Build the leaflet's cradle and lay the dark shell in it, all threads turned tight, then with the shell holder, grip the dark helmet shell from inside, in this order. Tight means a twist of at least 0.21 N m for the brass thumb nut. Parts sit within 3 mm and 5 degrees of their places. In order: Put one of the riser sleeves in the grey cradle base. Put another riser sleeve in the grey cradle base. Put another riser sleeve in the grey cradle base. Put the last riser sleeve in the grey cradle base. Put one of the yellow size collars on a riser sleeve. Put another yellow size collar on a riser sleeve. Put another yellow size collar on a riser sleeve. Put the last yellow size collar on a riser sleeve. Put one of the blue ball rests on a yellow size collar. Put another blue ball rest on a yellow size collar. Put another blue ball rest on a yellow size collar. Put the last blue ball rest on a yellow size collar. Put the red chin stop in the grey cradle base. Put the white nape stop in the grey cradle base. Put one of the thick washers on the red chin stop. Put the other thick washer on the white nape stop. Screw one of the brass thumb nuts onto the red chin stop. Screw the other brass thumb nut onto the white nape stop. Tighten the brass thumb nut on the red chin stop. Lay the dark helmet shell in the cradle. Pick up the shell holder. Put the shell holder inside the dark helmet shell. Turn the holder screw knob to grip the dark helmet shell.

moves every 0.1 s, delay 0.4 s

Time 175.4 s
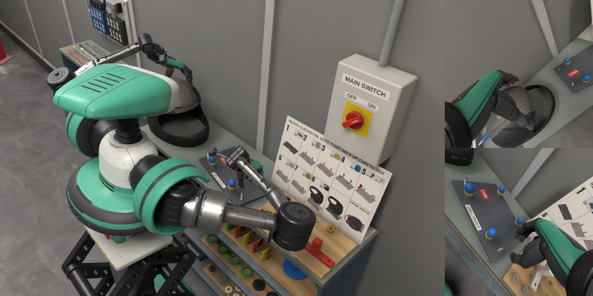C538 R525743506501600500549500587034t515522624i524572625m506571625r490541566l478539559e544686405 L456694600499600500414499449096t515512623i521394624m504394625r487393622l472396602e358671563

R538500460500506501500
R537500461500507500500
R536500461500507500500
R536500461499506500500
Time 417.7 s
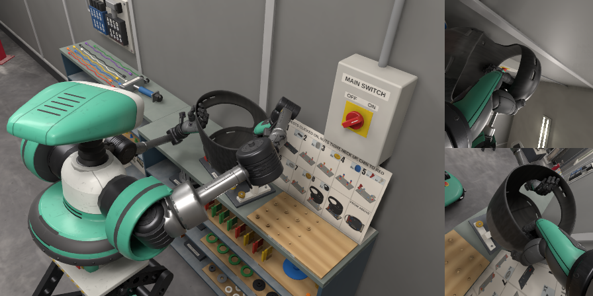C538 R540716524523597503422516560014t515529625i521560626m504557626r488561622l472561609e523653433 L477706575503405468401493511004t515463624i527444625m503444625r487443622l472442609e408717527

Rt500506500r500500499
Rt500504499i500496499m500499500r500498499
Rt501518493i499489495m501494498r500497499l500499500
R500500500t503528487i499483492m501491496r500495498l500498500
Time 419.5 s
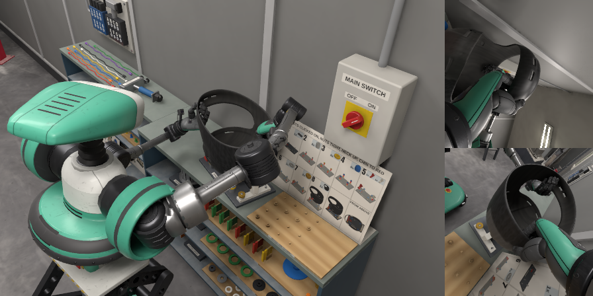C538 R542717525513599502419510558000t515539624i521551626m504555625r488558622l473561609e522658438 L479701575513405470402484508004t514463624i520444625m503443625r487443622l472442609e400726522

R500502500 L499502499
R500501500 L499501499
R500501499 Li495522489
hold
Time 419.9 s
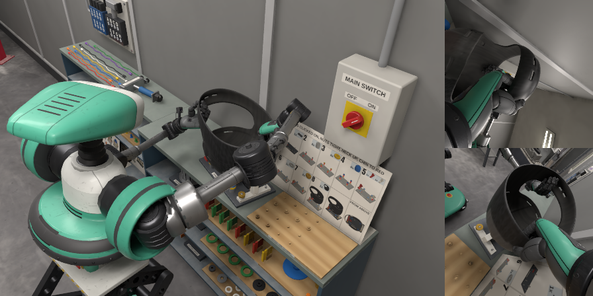C538 R542719525510599502419507558000t515539624i521551626m504555625r488558622l473561609e522661440 L479701575516406470402481507004t514463624i522444625m503443625r487443622l472442609e399727522

Ri498479489l499498500
hold
hold
hold
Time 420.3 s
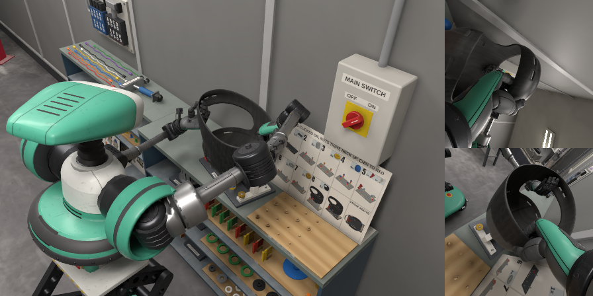C538 R542719525511599502419507558000t515539624i521551625m504555625r488558622l473561609e522661440 L479701575516406470402481507005t515463624i522444625m503444625r487443622l472442609e399727522

Rl500497499
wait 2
R500499498500502500500 L501497500500502501500
R499498496501503501500 L502496501500503501500
R499499496 L502497501
R500500497 L501498500
R500500499 L500500499
R500501499 L500501499
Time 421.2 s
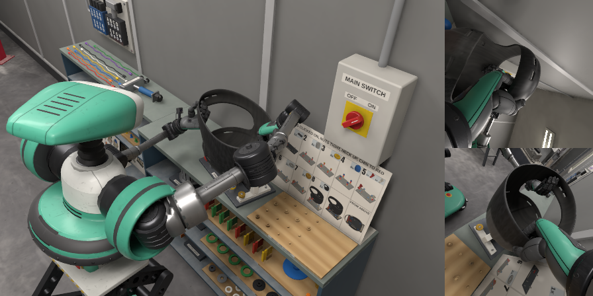C538 R542719525510599502419507559000t516539624i522551625m504555625r488558622l473561609e523660438 L480701575516406470402481509004t515463624i522444625m503444625r487443622l472442609e399726522

hold
hold
hold
hold
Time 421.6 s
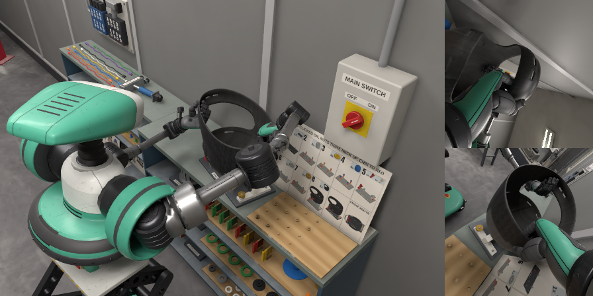C538 R542720525510599503420506559000t516539624i522551625m504555625r488558622l473561609e523660437 L480701575516406470402481509004t515463624i522444625m503444625r487443622l472442609e400725523

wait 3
R502499500499500500500 L499499497
R503498501499499500500 L498498496500499501500
R503499501500499500500 L498500497
R502500500 L499501498
R502501499 L500502498
R502502499 L500502498t505464481r501508497l502502499
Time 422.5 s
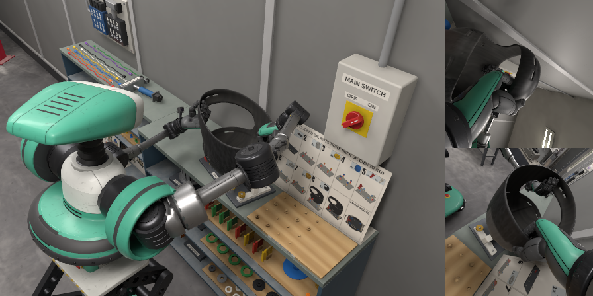C538 R542720525510599502419507559000t516539624i522551625m504555625r488558622l473560609e522660439 L480701575516406470402481509005t515463624i522444625m503444625r487443622l472442609e399727522

hold
hold
L501502499
Lr502508496l500501500
R502502499
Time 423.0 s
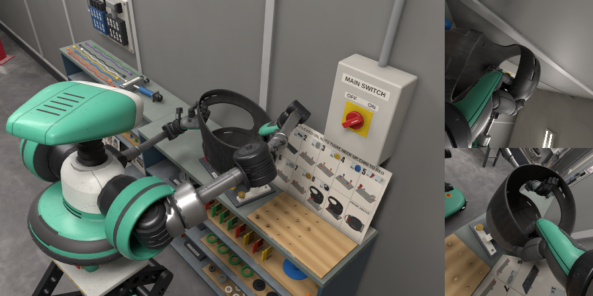C538 R542719525510599503418507558000t516539624i522551625m504555625r488558622l473561609e522661440 L479701574516406470402481507005t515463624i522444625m503444625r487443622l473442609e399727521

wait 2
R501500499t502519492i498489495m500495497r500497499l500499500 L500500499t502480493i498512496m501506498r500504498
R499499499t501500500i500499500m500499500r500499500l500499500 L500499499t499500500i500501500m500501500r499500500l500500499
Rt500499500i500501500m500501500r500501500l500501500 Lt500501500i500499500m500499500r500499500l500499500
Rt500499500i501502500m500502500r500502500l500502500 Lt500501500i501498500m500498500r500498500l500498500
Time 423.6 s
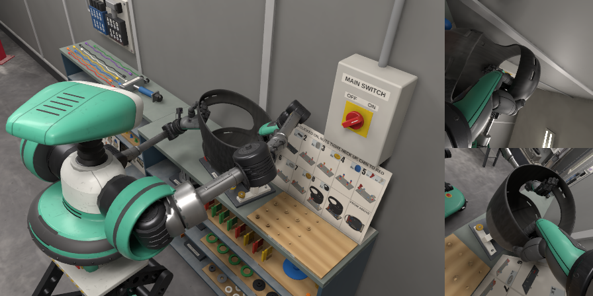C538 R542719525510599503418507558000t516539624i522551625m504555625r488558622l473561609e522661440 L479701575516406470402481508005t515463624i522444625m503444625r488443622l473442609e399727522

Rt500499499i500502499r500503500l500503500 Lt500501499i500498499m500498499r501498500l500497500
Rt500498500i500502500m500503500r500503500l500503500 Lt500502500i500497500m500497500r500497500l500497500
R500499500t500492500i500511500m500508500r500508500l500508500 Lt500508500i500492500m500492500r500492500l500491500
Rt500488500i500517499m500513500r500512500l500511500 Lt500512500i500487500m500487500r500491500l500489501
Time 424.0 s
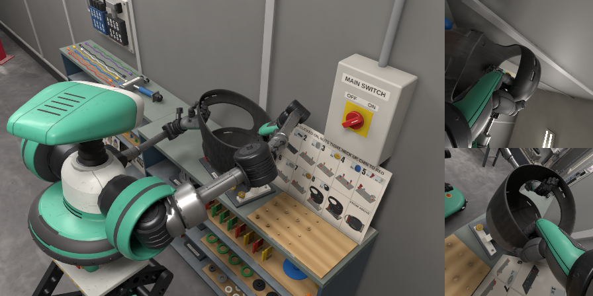C538 R542719525510599502419507558004t516536624i522554626m504557625r488560622l473563609e522661439 L479701574516406470402480508009t515466624i522442626m503442626r487442622l473441609e399727522

Rt500484500i500518499m500515500r500512500l500514500 Lt500515500i500483500m501485500r500486500l500486501
Rt500485500i500516500m500516500r500515500l500515500 Lt500516500i500482500m501484500r500484500l500485500
Rm500510500r500510500l500509500 Lt500513500i499487500m500487500l500486499
Rr500504500l500503500 Lm500492500r500490500
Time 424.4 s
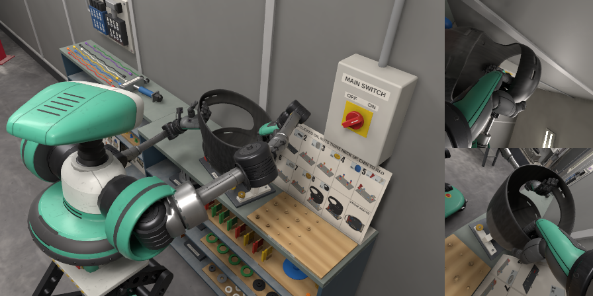C538 R542719525510599503419507558019t515529624i522563625m504565625r488568622l473570609e522661439 L479701574517406470402480508024t515473624i522435625m503434625r487435622l473432609e399727522

Ri499501500l500498500 Ll500495500
Li500499500
R499498500 L499500500501499501500
R499491499 L498504499503497506500
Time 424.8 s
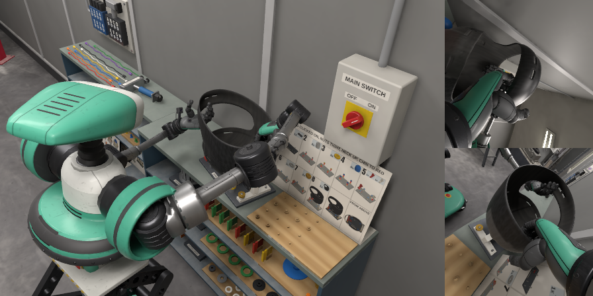C538 R542719525510599503419507558049t515515624i522579625m504580625r488581622l473584609e522661439 L479701574517406470402480508058t515490624i521417625m504417625r487418622l472415609e399727522

R498483499 L497509499506495512500e481509496
R498478499 L496511498508494516500e476510496
R497477500 L495511499509493517500
R498476500 L493514500507494515500
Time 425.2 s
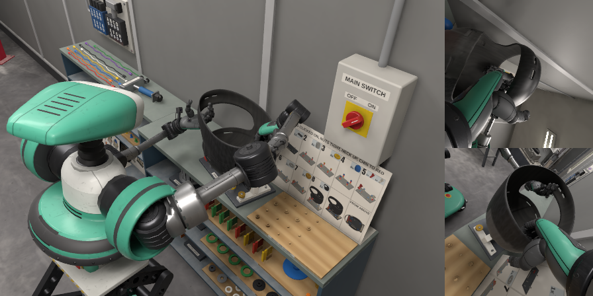C538 R542718525510599503419507558050t515514624i521579625m504580625r488580622l473582609e522660439 L479702574520407469403477506060t515491624i521416625m504416626r487415622l472413609e397728521

R498474499 L490517502506495511500
R498471498 L485520505503497506500
R496469496500501500500 L481521507
R491472488500507500500 L475520509
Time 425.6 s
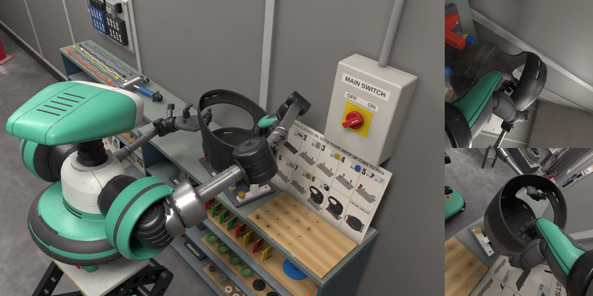C538 R541709525510599503419507558050t515514624i521579625m504580625r488580622l473582609e521656439 L478707574543418462411456494060t515491624i521416625m504416626r487415622l472413609e386731520

R485477478500513500500 L470517510501500500500
R481483471501516501500e509472446 L464511510502501501500
R479487468501517502500 L460504510503501503500
R478490467501518502500 L464499510507500507500
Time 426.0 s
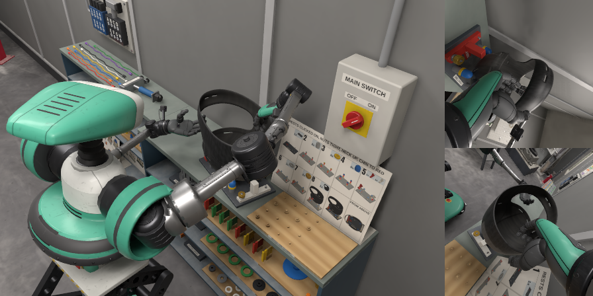C538 R539697523510599502421507561050t515514624i521579625m504580625r488580622l473582609e522649434 L471716577549422461413451490060t515491624i521416625m504416626r487415622l472413609e381732520

R477490467500518502500e503492448 L472496509511500511500
R478490467500517502500e502498452 L480495508513500514500
R479490468500517502500e500502455 L485495507514500515500
R478491468501518502500e498504457 L487495506514501514500
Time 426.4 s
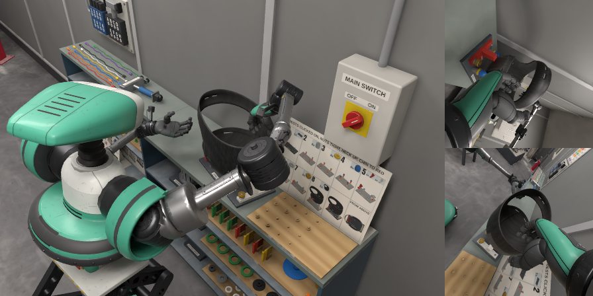C538 R531691510510600501439505579050t515514624i521579625m504580625r488580622l473582609e524639412 L456719581553427457416447488060t515491624i521416625m504416626r487415622l472413609e373731522

R478491468501518502500e495504459 L489494506514501514500
R479490469500517502500 L490493506513500514500
R480491471500516501500e487495467 L491494505512500514500
R487494481500511501500e487491478 L491494505513500513500
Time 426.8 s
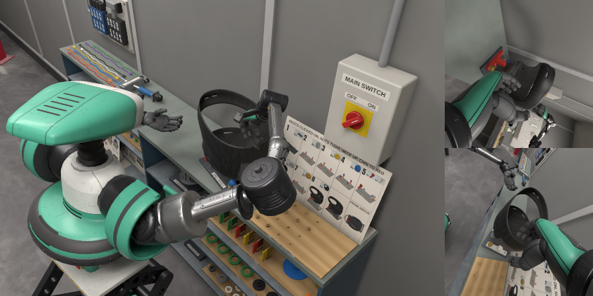C538 R522687497507600500461503592050t515514624i521579625m504580625r488580622l473582609e525640392 L449718583565448444428434477060t515491624i521416625m504416626r487415622l472413609e364725527

R494497492 L491494505514500514500
L492494505513500514500
R501500501499500500500 L493494505513500515500
L492494504513501515500
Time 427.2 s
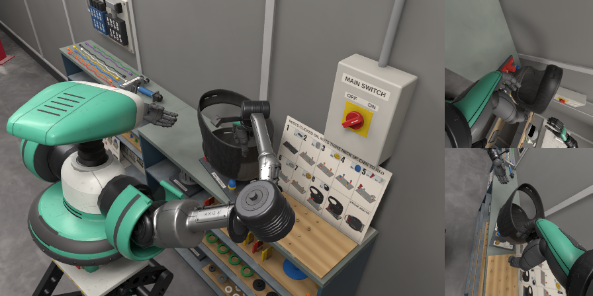C538 R514684485506600500481501598050t515514624i521579625m504580625r488580622l473582609e520638378 L445717585573473437442427464060t515491624i521416625m504416626r487415622l472413609e357718531

L491493504514501514500e488478507
L491493504514500514500
L492494504514500514500
L493494504513500515500
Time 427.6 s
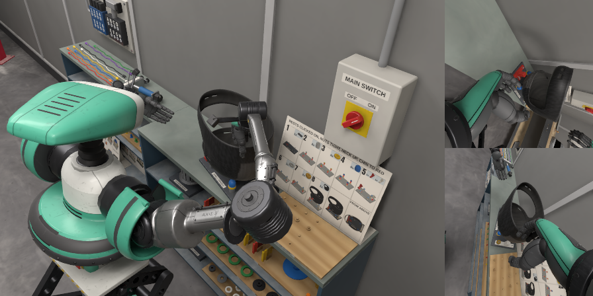C538 R514684485505600499482502598050t515514624i521579625m504580625r488580622l473582609e520638378 L442716587575502434458425450060t515491624i521416625m504416626r487415622l472413609e352711534

R500500500 L493494504513500515500
L492494503514500514500
L492494503514501514500
L493494503513501515500
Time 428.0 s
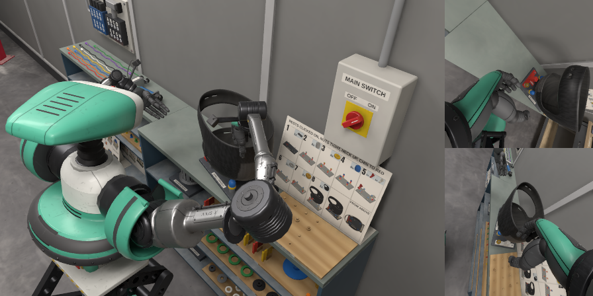C538 R514684485506600499482502598050t515514624i521579625m504580625r488580622l473582609e520637378 L439714589571530437472429435060t515491624i521416625m504416626r487415622l472413609e348703536

L493494503513500515500
L493495503514500514500
L493495503514500514500
L493495502513500515500
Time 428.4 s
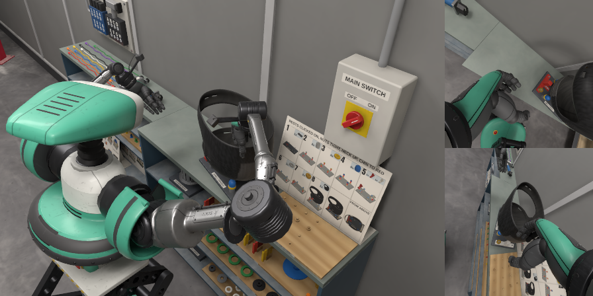C538 R514684485506600499482502598050t515514624i521579625m504580625r488580622l473582609e520637378 L435713591562556445486438422060t515491624i521416625m504416626r487415622l472413609e346697538

L494495502513500515500
L494495502514501514500
L494495503514501514500
L494495502513500514500e502492503
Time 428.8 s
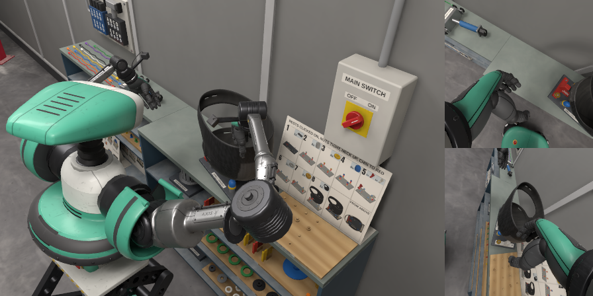C538 R514684485506600499482502598050t515514624i521579625m504580625r488580622l473582609e520637378 L432712592548577458497453412060t515491624i521416625m504416626r487415622l472413609e346692539

L494496502513500514500e502493503
L494497502514500515500e503495503
L494497502513500515500
L494496502513500515500
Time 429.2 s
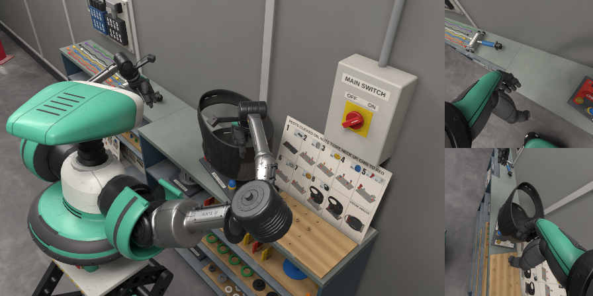C538 R514684485506600499482502598050t515514624i521579625m504580625r488580622l473582609e520637378 L429711594530592474505472404060t515491624i521416625m504416626r487415622l472413609e347690540

L494497502513501514500
L496498501509501510500
L499499500504500504500
L500500500
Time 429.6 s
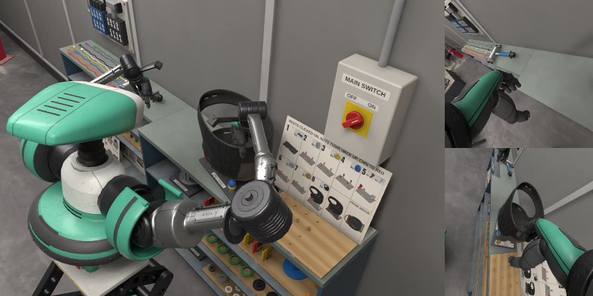C538 R514684485506600499482502598050t515514624i521579625m504580625r488580622l473582609e520638378 L425709596510599493509492401060t515491624i521416625m504416626r487415622l472413609e348688541

hold
hold
hold
hold
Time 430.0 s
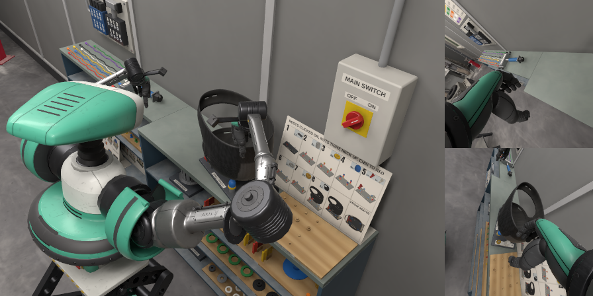C538 R514684485506600499482502598050t515514624i521579625m504580625r488580622l473582609e520638378 L424709597501600502508502400060t515491624i521416625m504416626r487415622l472413609e349688542

hold
R498500502501499500500
R494500505503497501500
R488499510505495503500
R483498515508493504500e503502504
R478498519511491505500e503502505
R473496522514490506500e504503506
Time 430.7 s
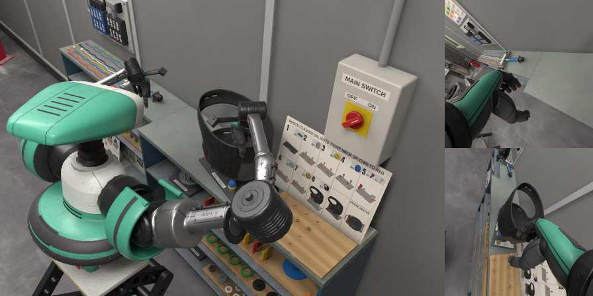C538 R513684486505600501480500598050t515514624i521579625m504580625r488580622l473582609e520638378 L424709597502600501508501400060t515491624i521416625m504416626r487415622l472413609e349688542

R470494524517490507500e506506507
R469490526520490507500e507507507
R469487527522492508500e507508508
R471484528524495509500e507509509
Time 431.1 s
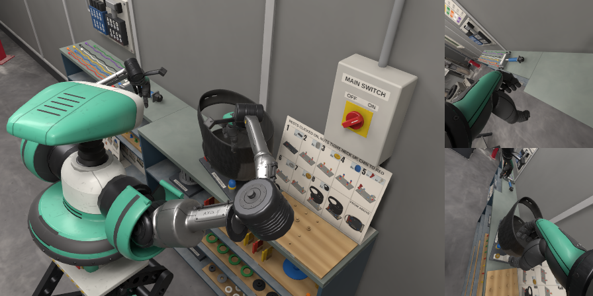C538 R502682496496598518468481593050t515514624i521579625m504580625r488580622l473582609e521639381 L424709597502600501508501400060t515491624i521416625m504416626r487415622l472413609e349688542

R474482528525498509500e508511510
R480479527525502509500e509513510
R489476524525507509500
R500471521526513508500e509517507
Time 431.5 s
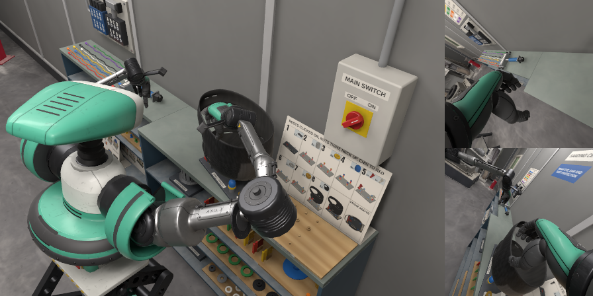C538 R491678506484589543462454581050t515514624i521579625m504580625r488580622l473582609e524641385 L424709597501600501508501400060t515491624i521416625m504416626r487415622l472413609e349688542

R514464515525519506500e508519503
R532460508522526504500e507521499
R548463501516531503500e506522496
R558474498507533504500e506521498
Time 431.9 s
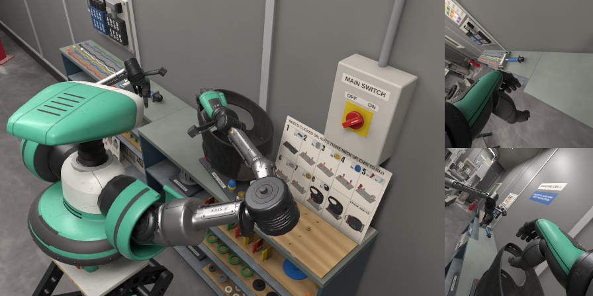C538 R485667518480566572476425562050t515514624i521579625m504580625r488580622l473582609e527646389 L424709597502600501508501400060t515491624i521416625m504416626r487415622l472413609e349688542

R560491497497532506500e506520505
R557507496489529507500e506519510
R551521494482525509500e506518512
R542531490478520510500e505519512 Le500500500
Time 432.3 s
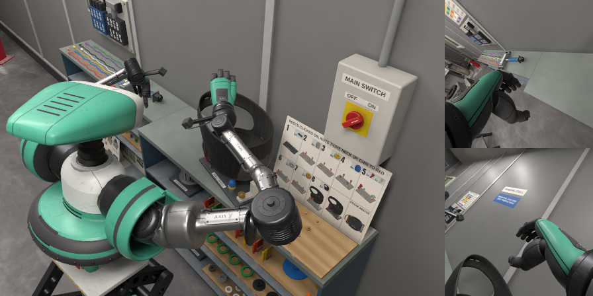C538 R504652521511548587502412548050t515514624i521579625m504580625r488580622l473582609e530654388 L424709596502600501508501400060t515491624i521416625m504416626r487415622l472413609e349689542

R532537486474514511500e505520510
R521539482473509512500e504520509
R511539479472504512500e503518508
R503534477474499512500e502517505
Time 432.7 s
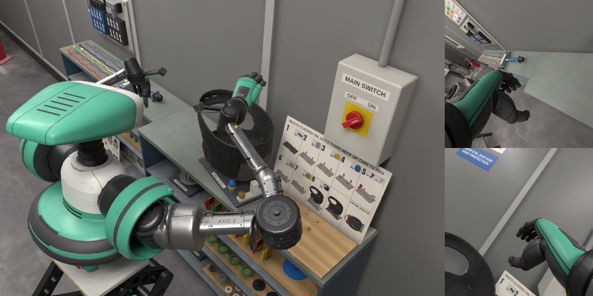C538 R526660517532568566531427561050t515514624i521579625m504580625r488580622l473582609e532662392 L424709597502600501508501400060t515491624i521416625m504416626r487415622l472413609e349688542

R498531476476495512500e501516505
R494526477479493511500e501516504
R492520480482492510500e501513503
R492516482485492508500e500509505
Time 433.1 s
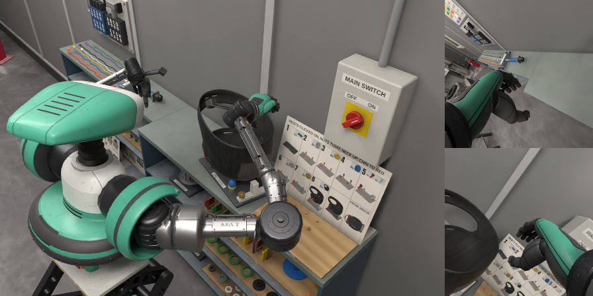C538 R531676508522592532545461580050t515514624i521579625m504580625r488580622l473582609e533670395 L424709597502600502508501400060t515491624i521416625m504416626r487415622l472413609e349688541

R493511485488493507500e500508503
R494507489492494505500e500506502
R496505493495496503500
hold
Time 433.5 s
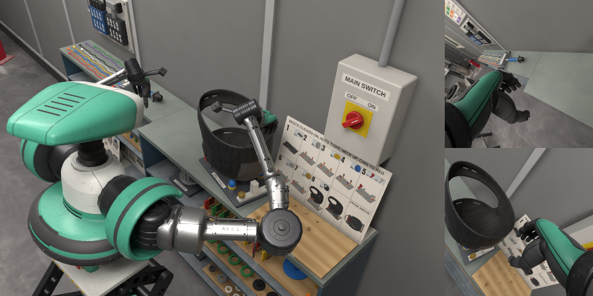C538 R528686498506600508539490591050t515514624i521579625m504580625r488580622l473582609e533675396 L424709597502600501508501400060t515491624i521416625m504416626r487415622l472413609e349688542

hold
hold
hold
R500497499 L500497500
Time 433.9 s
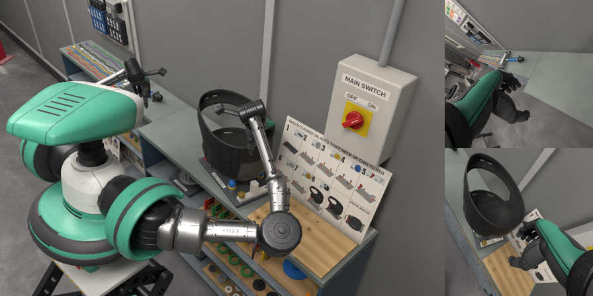C538 R526688494500600500534500594050t515514624i521579625m504580625r488580622l473582609e533677396 L424709597502600501508501400060t515491624i521416625m504416626r487415622l472413609e349688542

R499492499e498499502 L500492500e502498499
R499485499e497495503 L500485499e503494497
R499479499e495488502 L499480499e503487496
R499476499e495484502 L499477499e504484496
R499472499e495481503 L499472499e505483497
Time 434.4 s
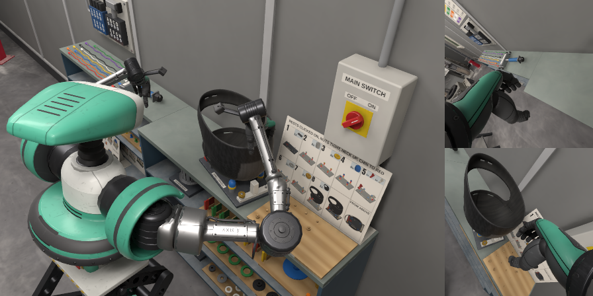C538 R526687494500600500534500594050t515514624i521579625m504580625r488580622l473582609e533677397 L424708597502600501508501400060t515491624i521416625m504416626r487415622l472413609e350688542

R500473500500500500500e496481504 L500472499e506483497
R501476500e496482502 L500476500e505483497
R501478500e496481501 L501478501e504482497
R500479500e496481501 L500479500e503482497
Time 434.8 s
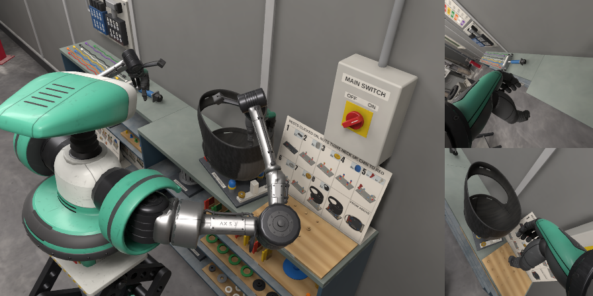C538 R525677494501600500534500594050t515514624i521579625m504580625r488580622l473582609e531670398 L424697596502600502508501400060t515491624i521416625m504416626r487415622l472413609e352682540

R500480500e496482500 L500480500e502483497
R500480500e496482501 L500480500e502483497
R500481500e497482500 L500480500e502483497
R500481501e497482500 L501481500e502483497
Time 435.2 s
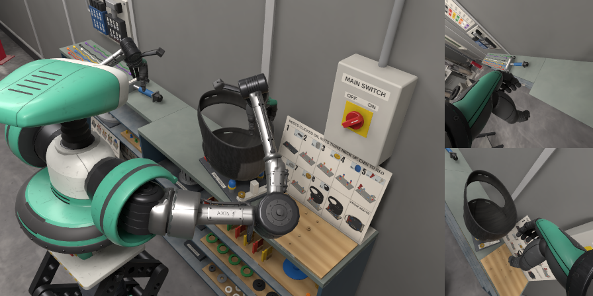C538 R526667494500600500534500594050t515514624i521579625m504580625r488580622l473582609e530663399 L424688596502600501508501400060t515491624i521416625m504416626r487415622l472413609e353675539

R500481500e497483501 L500481500e503484497
R500480500e497483501 L500480500e503483497
R500479500e497482501 L500479500e503483497
R500479500e497482502 L500480500e503482497
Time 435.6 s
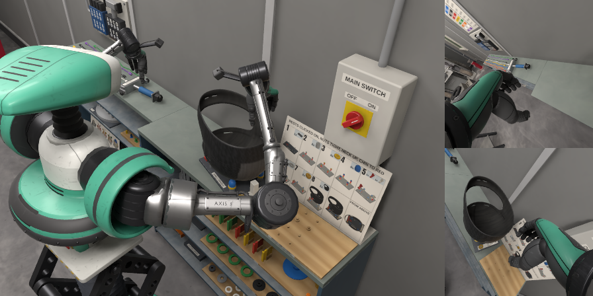C538 R526659494501600500534500594050t515514624i521579625m504580625r488580622l473582609e528655399 L424679596502600501509501400060t515491624i521416625m504416626r487415622l472413609e355667538

R500479500e497482502 L500480500e503483497
R500480500e497482502 L501480500e504483497
R501482500e497483501 L500481500e504484497
R501485500e497485500 L500485500e503486496
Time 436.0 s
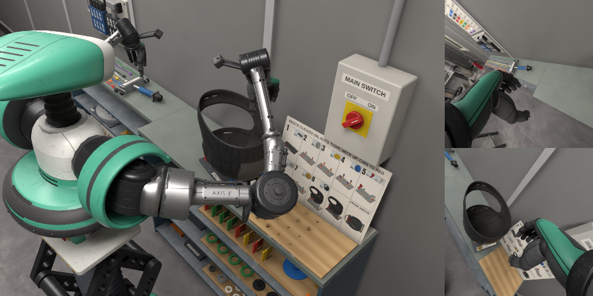C538 R526650494501600500534500594050t515514624i521579625m504580625r488580622l473582609e527648400 L424671597502600502509501400060t515491624i521416625m504416626r487415622l472413609e356660537

R500491500e498491501 L500490499e504492496
Re498498503 Le504499498
L501500500
hold
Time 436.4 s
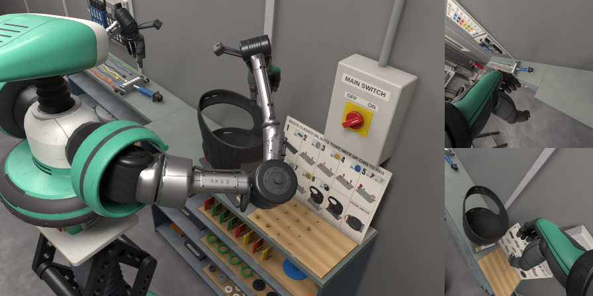C538 R526642494500600500534500594050t515514624i521579625m504580625r488580622l473582609e526641401 L424663597502600501509501400060t515491624i521416625m504416626r487415622l472413609e358654535

hold
hold
hold
B502504499
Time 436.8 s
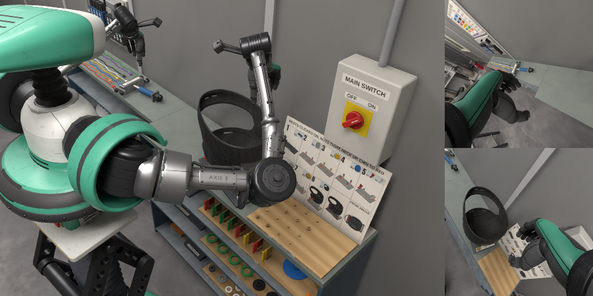C538 R526642494501600500534500594050t515514624i521579625m504580625r488580622l473582609e525640401 L424662597502600501509501400060t515491624i521416625m504416626r487415622l472413609e359654535

R500498500 B507512497
B512521495
R498500506499500500500 B517530493
B521538491
B525544490
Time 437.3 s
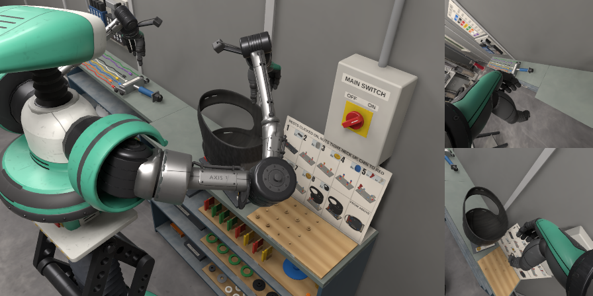C538 R526642494500600501534499594050t515514624i521579625m504580625r488580622l473582609e525640403 L424662597502600502508502400060t515491624i521416625m504416626r487415622l472413609e358653537

R499499503 B529550488
B532555487
B534559486
B535560486
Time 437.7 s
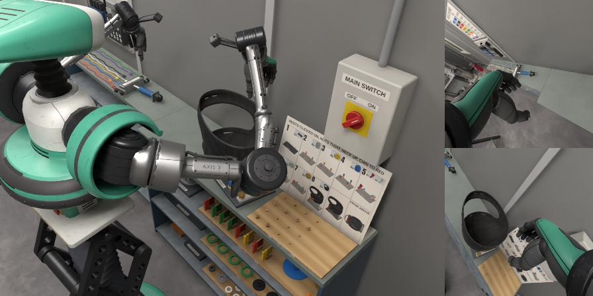C538 R522642507500600500536500593050t515514624i521579625m504580625r488580622l473582609e519640416 L423662612502600502506502400060t515491624i521416625m504416626r487415622l472413609e355653555

B536562485
B536562485
L500499499 B535560485
B533557486
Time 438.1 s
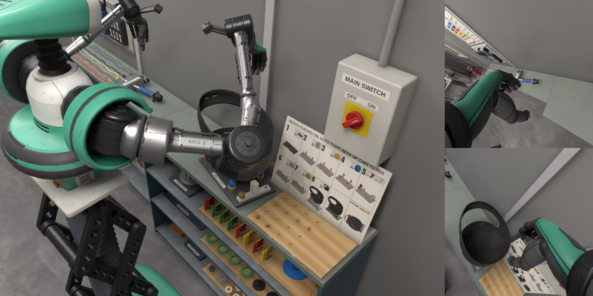C538 R517641528500600500540500592050t515514624i521579625m504580625r488580622l473582609e510640439 L422662636502600502503502400060t515491624i521416625m504416626r487415622l472413609e352653583

B530553488
B527547489
B523540491
B519533492
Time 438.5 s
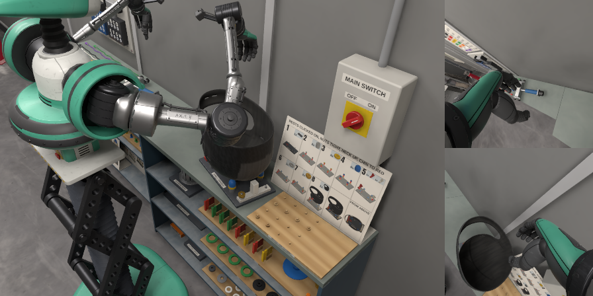C538 R512641552500600500544500590050t515514624i521579625m504580625r488580622l473582609e501640462 L421662664502600501498501400060t515491624i521416625m504416626r487415622l472413609e350653613

B514525494
B509517496
hold
hold
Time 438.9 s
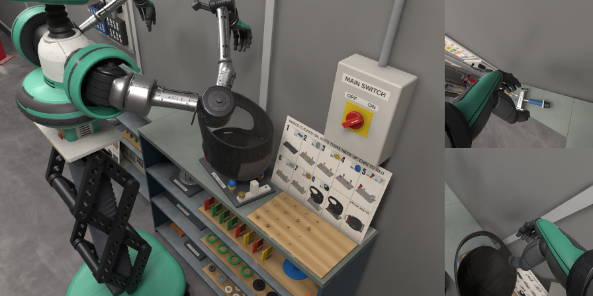C538 R509642570500600500546500589050t515514624i521579625m504580625r488580622l473582609e496640478 L422663685502600501495501400060t515491624i521416625m504416626r487415622l472413609e349653633

hold
hold
hold
R499500503
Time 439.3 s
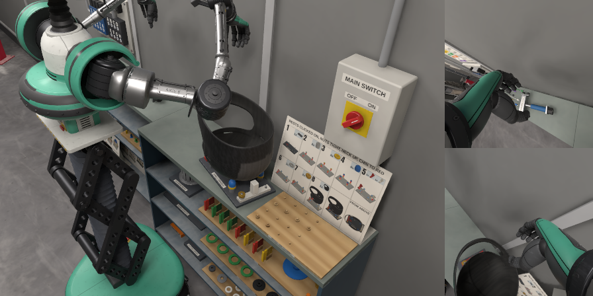C538 R508642575500600499547500588050t515514624i521579625m504580625r488580622l473582609e494640482 L422663691502600501494501400060t515491624i521416625m504416626r487415622l472413609e348653638

hold
hold
hold
L492493505500502500500
